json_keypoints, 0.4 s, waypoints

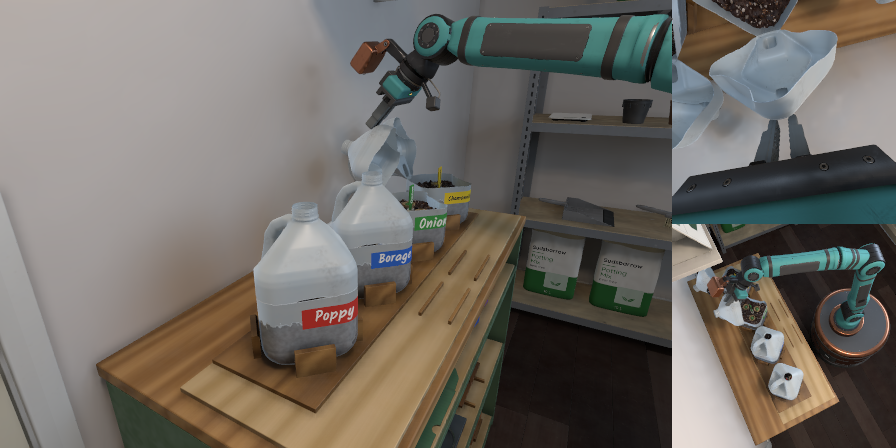R 823 99 317, 62 21 -75, -32 95 0, 14. Camera 124 787 436, 73 -59 -36, -64 -77 -2
{"arm": {"points": [748.2, 73.6, 407.2, 828.4, 82.8, 316.8, 817.6, 114.7, 316.7]}}

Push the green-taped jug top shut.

{"arm": {"points": [657.8, 42.9, 386.9, 738.3, 51.9, 296.8, 727.5, 83.8, 296.6]}}
